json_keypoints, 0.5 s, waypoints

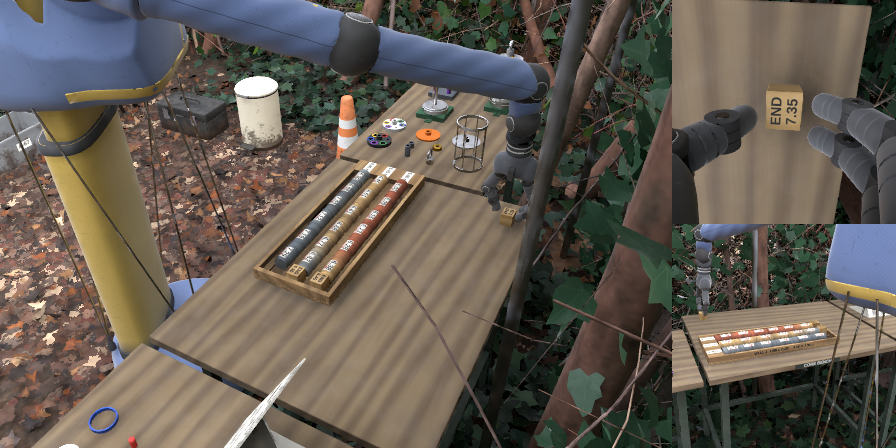R 1022 -186 53, 3 6 -100, 86 -51 0, 44, tips 0 -34 177, 15 32 178, -15 32 178. Base. Camera 605 -1410 953, -3 79 -61, 100 1 -4
{"arm": {"points": [1017.6, -192.9, 172.6, 994.2, -169.8, 52.8, 1049.4, -202.2, 52.8], "thumb": [0.0, -34.1, 176.5], "index": [15.2, 32.4, 178.1], "middle": [-15.2, 32.5, 178.2]}, "base": [0.0, 0.0, 0.000]}

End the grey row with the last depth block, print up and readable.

{"arm": {"points": [1019.5, -191.7, 154.2, 996.3, -168.7, 34.4, 1051.6, -201.1, 34.6], "thumb": [0.0, -34.2, 176.5], "index": [15.2, 32.6, 178.0], "middle": [-15.2, 33.0, 178.1]}, "base": [0.3, 0.5, 0.000]}
